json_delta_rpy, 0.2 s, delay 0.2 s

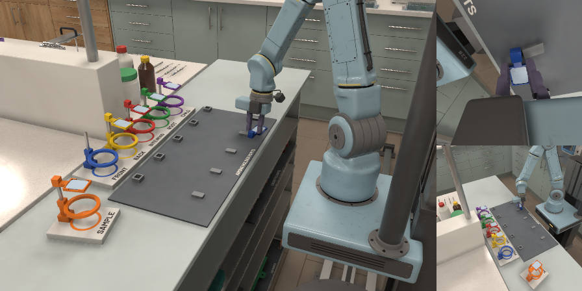R 346 -76 931, 2 16 -99, 98 -18 -1, 26. Camera 20 972 1529, 34 -79 -51, -92 -39 -2

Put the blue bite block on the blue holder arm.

{"arm": {"position": {"x": 1.4, "y": 2.8, "z": -1.0}}}
